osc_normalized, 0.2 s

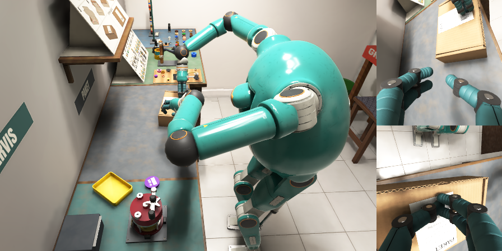R 408 -289 78, -5 46 -89, 0 89 46, 0, tips 0 0 143, 12 5 146, -12 4 145. L 442 -77 153, 46 -57 -68, -82 1 -57, 20, tips 0 19 145, 12 -18 147, -12 -18 147. Base. Camera 302 842 838, 5 -77 -63, -100 -7 0

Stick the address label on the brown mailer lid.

[0.000, 0.001, 0.003, 0.000, 0.000, 0.000, 1.00, 0.000, 0.040, -0.018, 0.000, -0.033, -0.012, 0.000, -0.028, -0.013, 0.000, 0.000, 0.000, 0.000, 0.000, 0.000, 0.67, 0.000, 0.013, 0.000, 0.000, -0.012, -0.003, 0.000, -0.012, 0.000, 0.000, 0.000, 0.000]
